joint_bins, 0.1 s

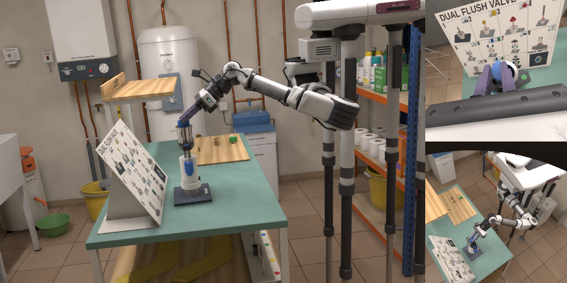R joints -103 82 68 131 113 67 -38, 677 257 285, 80 13 -59, 15 -99 -1, 17. Torso joints 677. Base. Camera 483 1548 572, 8 -96 -28, -99 -5 -10

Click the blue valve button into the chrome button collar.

128 127 129 128 129 128 128 19 128 128 128 128
